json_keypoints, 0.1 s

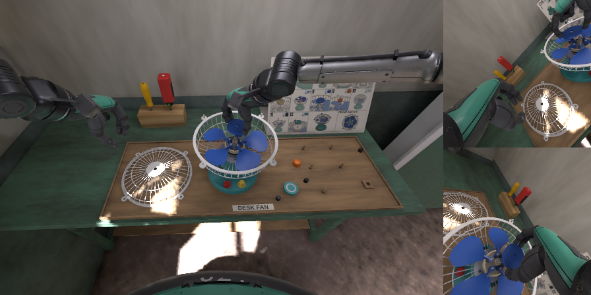R 499 -43 1046, 0 -1 -100, 80 60 0, 55, tips 15 10 125, 24 79 126, 6 80 126, -10 41 62, -22 40 56. L 410 253 1090, 0 0 -100, -98 22 0, 23, tips 15 -28 124, 24 -66 125, 7 -65 126, -10 -40 66, -21 -39 60. Base. Head 0 49. Camera 87 0 1429, 64 0 -76, 0 -100 0
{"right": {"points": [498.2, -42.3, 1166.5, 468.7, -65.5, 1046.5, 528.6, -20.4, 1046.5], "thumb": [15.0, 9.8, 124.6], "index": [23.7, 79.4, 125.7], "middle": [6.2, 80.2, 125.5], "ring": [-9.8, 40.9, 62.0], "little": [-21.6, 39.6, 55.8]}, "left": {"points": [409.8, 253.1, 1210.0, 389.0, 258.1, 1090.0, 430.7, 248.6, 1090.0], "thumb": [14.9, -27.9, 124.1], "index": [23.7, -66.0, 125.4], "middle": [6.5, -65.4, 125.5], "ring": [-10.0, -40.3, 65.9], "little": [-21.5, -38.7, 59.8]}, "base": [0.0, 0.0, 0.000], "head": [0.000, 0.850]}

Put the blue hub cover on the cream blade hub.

{"right": {"points": [497.2, -42.5, 1166.4, 473.8, -61.1, 1046.4, 521.7, -25.0, 1046.5], "thumb": [15.1, 13.7, 124.6], "index": [23.6, 77.7, 125.6], "middle": [6.2, 79.0, 125.3], "ring": [-9.9, 40.5, 62.3], "little": [-21.3, 39.5, 56.0]}, "left": {"points": [409.8, 253.6, 1210.0, 389.3, 258.5, 1090.0, 430.6, 249.1, 1090.0], "thumb": [15.0, -28.3, 124.0], "middle": [6.5, -65.0, 125.5], "ring": [-10.0, -40.9, 65.7], "little": [-21.2, -38.6, 59.1]}, "head": [0.001, 0.849]}
